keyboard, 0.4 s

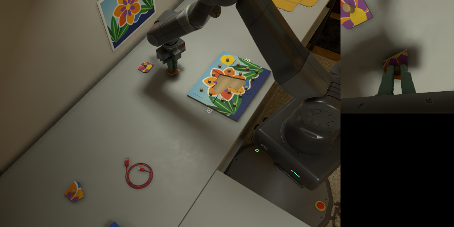R -58 898 825, 0 100 -1, 78 0 63, 11. Base. Camera 937, -6 83 55, 100 8 0

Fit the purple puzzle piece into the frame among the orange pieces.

> d31 r26 s18 e14 x11
